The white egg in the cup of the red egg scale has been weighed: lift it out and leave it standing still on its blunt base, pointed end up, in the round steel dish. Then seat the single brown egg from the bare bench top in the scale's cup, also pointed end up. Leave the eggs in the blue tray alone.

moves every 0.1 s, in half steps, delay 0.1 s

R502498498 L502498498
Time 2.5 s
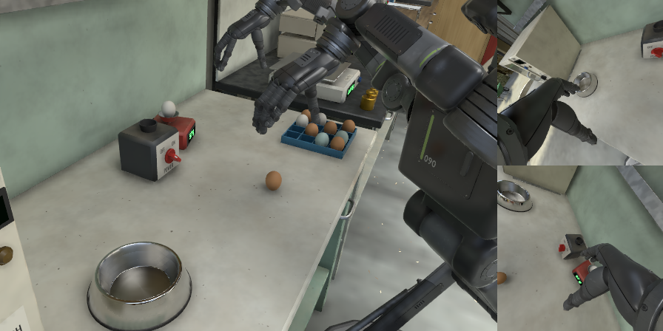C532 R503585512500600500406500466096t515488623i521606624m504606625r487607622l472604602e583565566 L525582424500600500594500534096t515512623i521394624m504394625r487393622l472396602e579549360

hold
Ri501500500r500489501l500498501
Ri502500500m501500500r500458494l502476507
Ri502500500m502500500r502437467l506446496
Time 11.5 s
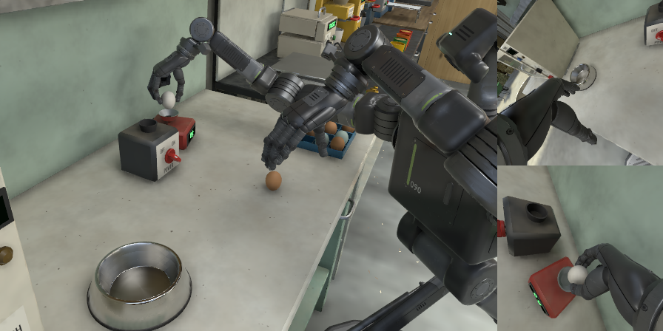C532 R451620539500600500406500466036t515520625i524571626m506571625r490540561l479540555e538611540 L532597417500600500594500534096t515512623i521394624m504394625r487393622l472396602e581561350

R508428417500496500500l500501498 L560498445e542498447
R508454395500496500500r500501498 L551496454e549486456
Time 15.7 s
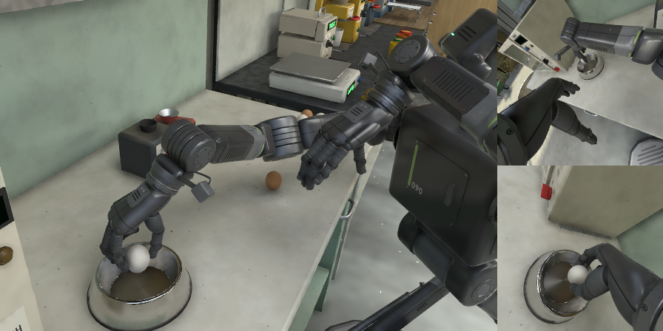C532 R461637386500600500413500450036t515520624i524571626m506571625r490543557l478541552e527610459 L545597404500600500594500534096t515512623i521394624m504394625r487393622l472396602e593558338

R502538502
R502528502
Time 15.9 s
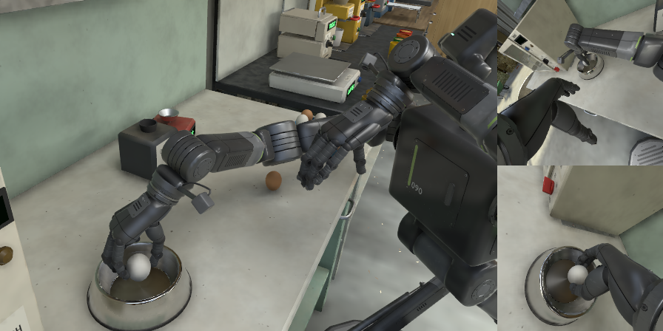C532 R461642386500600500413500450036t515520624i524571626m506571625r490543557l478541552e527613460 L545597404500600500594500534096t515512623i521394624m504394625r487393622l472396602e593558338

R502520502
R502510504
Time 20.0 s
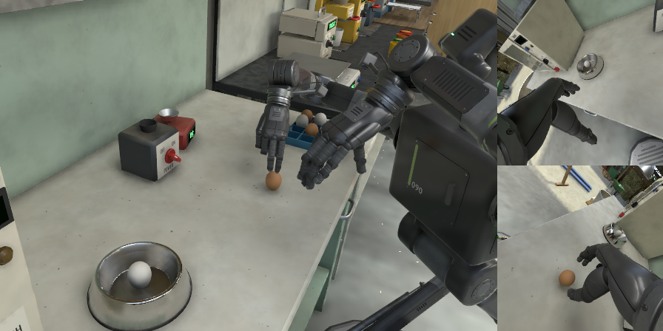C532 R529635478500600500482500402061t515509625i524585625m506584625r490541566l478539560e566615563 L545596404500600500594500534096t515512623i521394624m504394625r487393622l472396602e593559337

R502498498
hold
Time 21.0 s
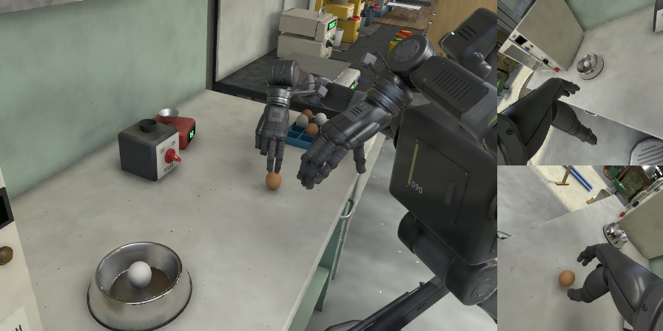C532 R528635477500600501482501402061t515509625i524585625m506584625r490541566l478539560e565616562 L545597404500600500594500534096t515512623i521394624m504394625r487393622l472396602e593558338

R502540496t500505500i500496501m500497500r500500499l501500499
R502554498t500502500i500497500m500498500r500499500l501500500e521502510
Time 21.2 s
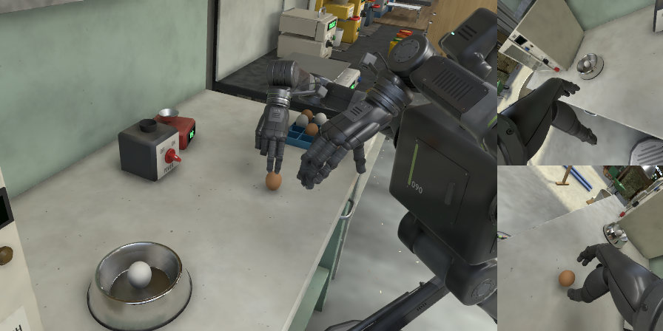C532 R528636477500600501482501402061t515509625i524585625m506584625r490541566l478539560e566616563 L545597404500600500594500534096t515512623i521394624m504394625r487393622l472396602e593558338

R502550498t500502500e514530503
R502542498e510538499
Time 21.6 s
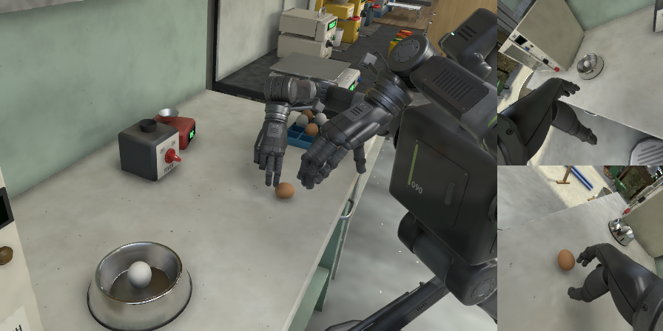C532 R528646477500600500482501402056t515511625i524582625m506582625r490540566l479539560e569620564 L545597404500600500594500534096t515512623i521394624m504394625r487393622l472396602e593558338

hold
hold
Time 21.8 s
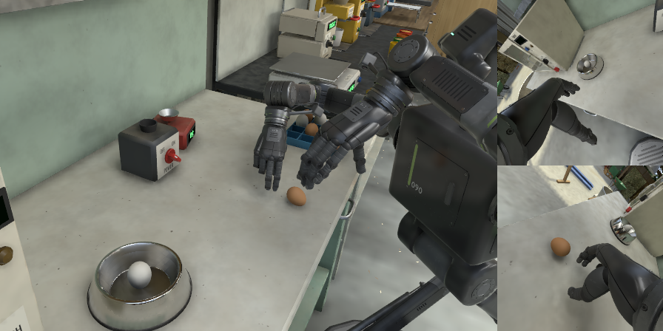C532 R529649477500600501482501402056t515511625i524582625m506582625r490540566l479539560e570621564 L545597404500600500594500534096t515512623i521394624m504394625r487393622l472396602e593559338

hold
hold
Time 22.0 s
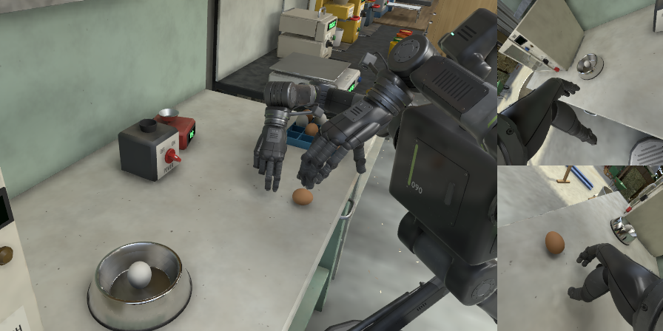C532 R529649477500600501482501402056t515511625i524582625m506582625r490540566l479539560e570622564 L545597404500600500594500534096t515512623i521394624m504394625r487393622l472396602e593559338

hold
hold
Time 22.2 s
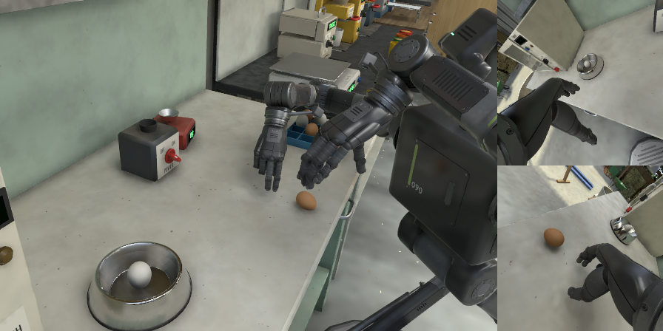C532 R529649477500600501482501402056t515511625i524582625m506582625r490540566l479539560e570622564 L545597404500600500594500534096t515512623i521394624m504394625r487393622l472396602e593559338

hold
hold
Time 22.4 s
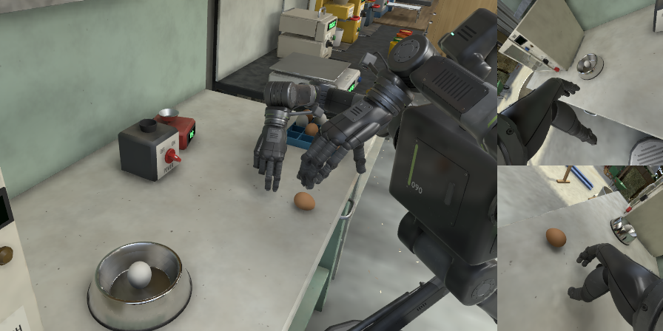C532 R529649477500600501482501402056t515511625i524582625m506582625r490540566l479539560e569622564 L545597404500600500594500534096t515512623i521394624m504394625r487393622l472396602e593559338

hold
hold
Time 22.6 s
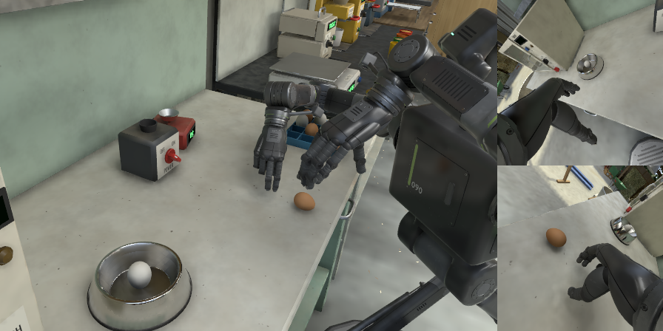C532 R529649477500600501482501402056t515511625i524582625m506582625r490540566l479539560e569622564 L545597404500600500594500534096t515512623i521394624m504394625r487393622l472396602e593559338

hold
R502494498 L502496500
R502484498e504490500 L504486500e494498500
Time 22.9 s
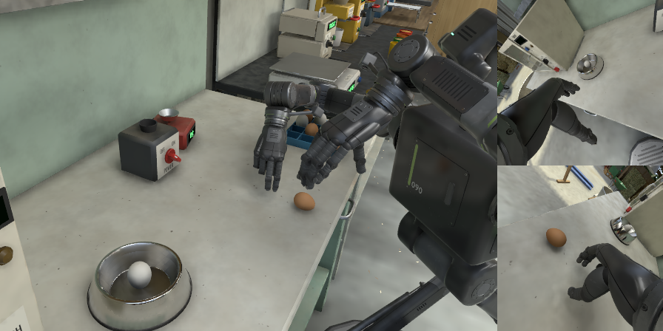C532 R529649477500600501482501402056t515511625i524582625m506582625r490540566l479539560e569622564 L545597404500600500594500534096t515512623i521394624m504394625r487393622l472396602e593559338

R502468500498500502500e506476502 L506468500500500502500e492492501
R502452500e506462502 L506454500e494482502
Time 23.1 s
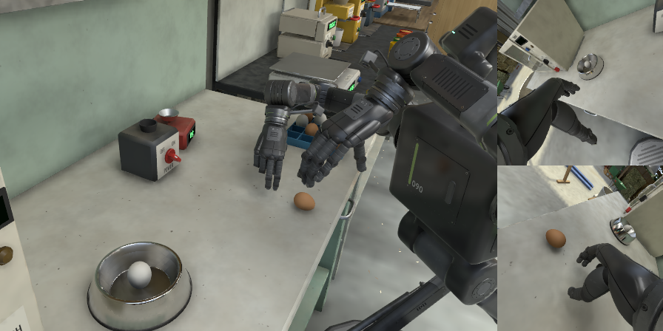C532 R528647477500600500482500402056t515511625i524582625m506582625r490540566l479539560e569621563 L545595405500600500594500534096t515512623i521394624m504394625r487393622l472396602e593558338

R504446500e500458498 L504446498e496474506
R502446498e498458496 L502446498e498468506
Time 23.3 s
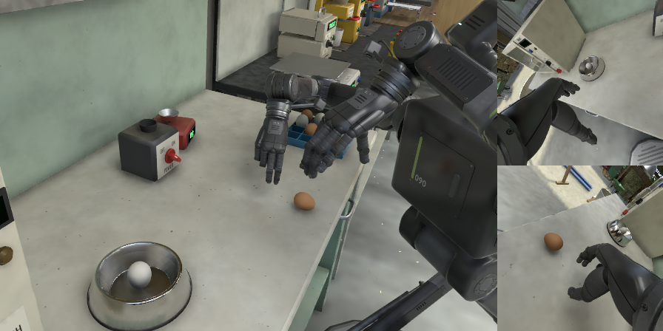C532 R529642477499600500482500402056t515511625i524582625m506582625r490540566l479539560e570617564 L546590405499600500594501534096t515512623i521394624m504394625r487393622l472396602e592557338

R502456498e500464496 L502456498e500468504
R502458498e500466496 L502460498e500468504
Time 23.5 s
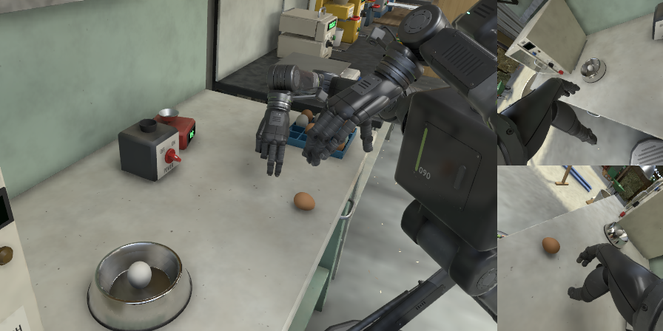C532 R529637477499600500482500402056t515511625i524582625m506582625r490540566l479539560e570613563 L546584405499600500594501534096t515512623i521394624m504394625r487393622l472396602e592554338

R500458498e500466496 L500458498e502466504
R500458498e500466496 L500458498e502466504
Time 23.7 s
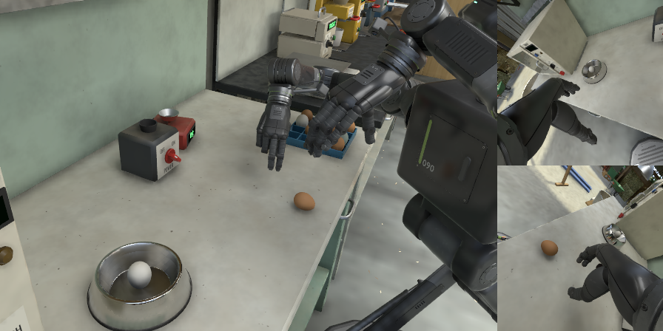C532 R529632477499600500482500402056t515511625i524582625m506582625r490540566l479539560e570609563 L546580405499600500594501534096t515512623i521394624m504394625r487393622l472396602e593550339

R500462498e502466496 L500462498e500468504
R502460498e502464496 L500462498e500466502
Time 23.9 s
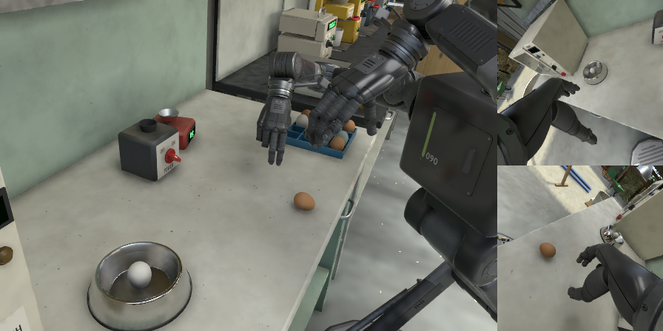C532 R529628477499600500482500402056t515511625i524582625m506582625r490540566l479539560e570606563 L546576405499600500594501534096t515512623i521394624m504394625r487393622l472396602e593547339

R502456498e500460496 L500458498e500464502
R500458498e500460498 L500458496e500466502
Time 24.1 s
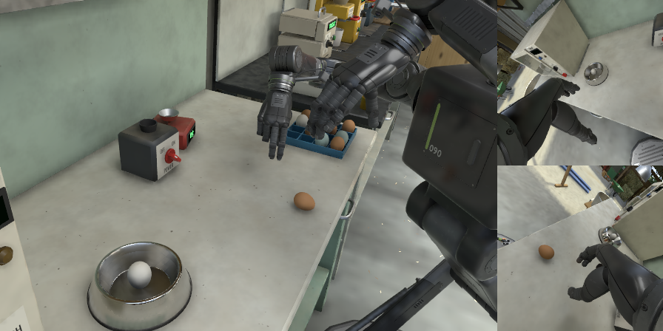C532 R529624477499600500482500402056t515511625i524582625m506582625r490540566l479539560e570603562 L545572405499600500594501534096t515512623i521394624m504394625r487393622l472396602e593544339

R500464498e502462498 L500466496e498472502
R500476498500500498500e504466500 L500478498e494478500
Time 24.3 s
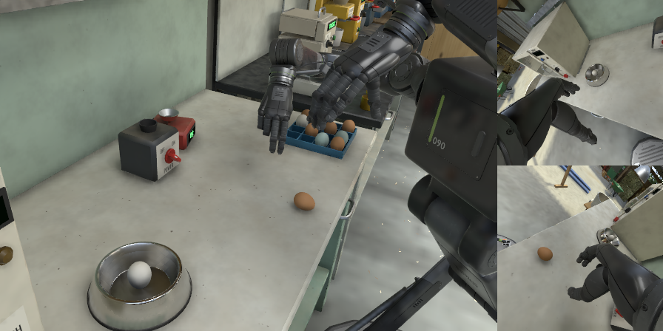C532 R529620477499600500482500402056t515511625i524582625m506582625r490540566l479539560e570599562 L545568404499600500594501534096t515512623i521394624m504394625r487393622l472396602e593540339

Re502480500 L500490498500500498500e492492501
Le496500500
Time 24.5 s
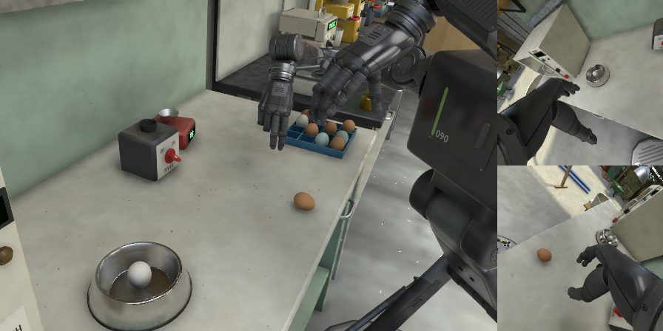C532 R529618477500600500482500402056t515511625i524582625m506582625r490540566l479539560e571595562 L545566405499600500594501534096t515512623i521394624m504394625r487393622l472396602e593538339

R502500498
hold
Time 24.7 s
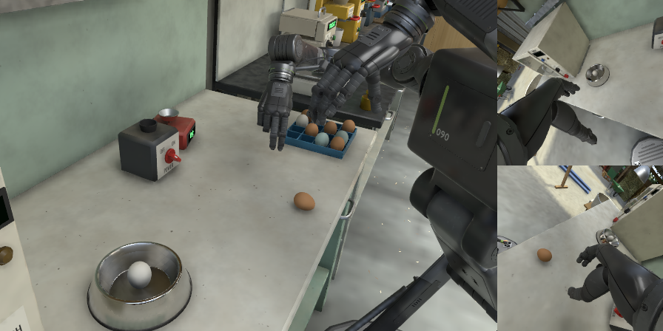C532 R528619477501600500482500402056t515511625i524582625m506582625r490540566l479539560e571594562 L545567404500600500594500534096t515512623i521394624m504394625r487393622l472396602e592538339

hold
R513506483497506490500t500498500i500502500m500502500 L504498498
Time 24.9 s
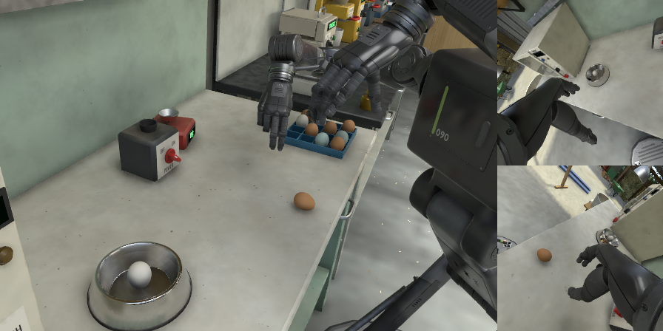C532 R528619477500600500482500402056t515511625i524582625m506582625r490540566l479539560e571594562 L545567404500600500594500534096t515512623i521394624m504394625r487393622l472396602e592538339

R522518468494512478500t500497500i500503500
R527526462492516471500
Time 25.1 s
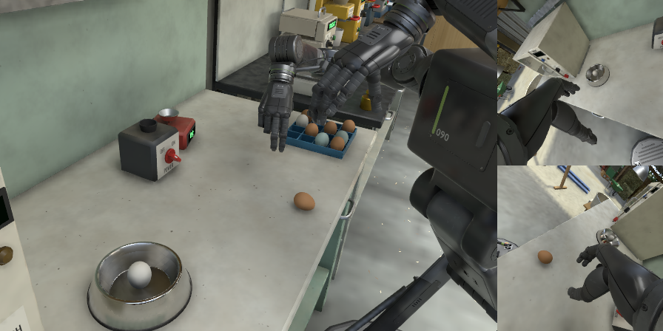C532 R530620475505600498479499402057t515511625i524583625m506583625r490540566l479539560e571595562 L545567404500600500594500534096t515512623i521394624m504394625r487393622l472396602e592538339

R527526462489516469500
R527528462489516469500m500501500
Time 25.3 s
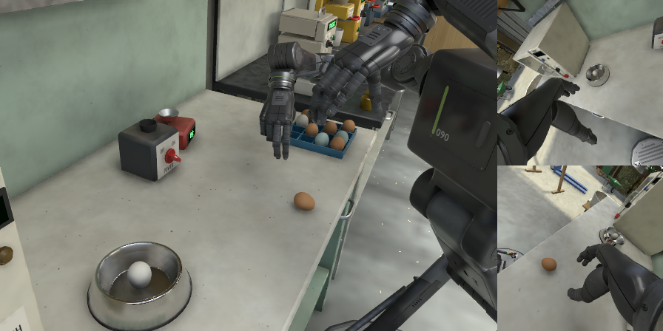C532 R533623472515599495474499404060t515509625i524585625m506584625r490540566l479539560e569598560 L545567404500600500594500534096t515512623i521394624m504394625r487393622l472396602e592538339

R525530464490516471500
R524534468492516471500
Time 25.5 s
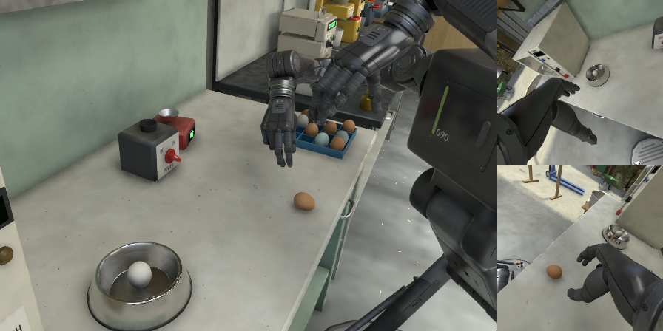C532 R536626468525596490468498405061t515509625i524585625m506585625r490540566l479539560e569601558 L545567404500600500594500534096t515512623i521394624m504394625r487393622l472396602e592538339

R522540472492516471500
R515544481492516475500
